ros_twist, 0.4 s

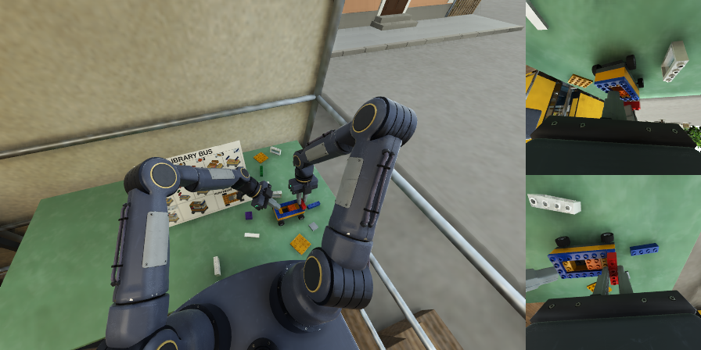R 381 -330 90, -25 1 -97, -4 -100 0, 15. L 392 -217 87, -38 -60 -71, 85 -53 0, 0. Base. Camera 45 -27 804, 58 -21 -79, -34 -94 0

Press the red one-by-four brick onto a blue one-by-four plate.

right_twist: {linear: {x: -0.005, y: 0.004, z: -0.002}, angular: {x: -0.02, y: 0.01, z: 0.00}}
right_gripper: {position: 0.000}
left_twist: {linear: {x: 0.001, y: 0.004, z: -0.011}, angular: {x: 0.00, y: -0.02, z: -0.02}}
left_gripper: {position: 0.000}
cmd_vel: {linear: {x: 0.000, y: 0.000}, angular: {z: 0.000}}
